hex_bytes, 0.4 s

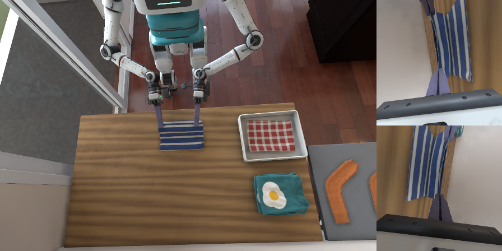R -216 1020 323, 14 34 -93, 1 -94 -34, 3. L -29 1020 328, -10 34 -94, -1 94 34, 3. Base. Camera 1899, -7 95 30, 100 7 0

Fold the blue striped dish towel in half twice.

81D663757800800800F8381199874D800800800F83800800800
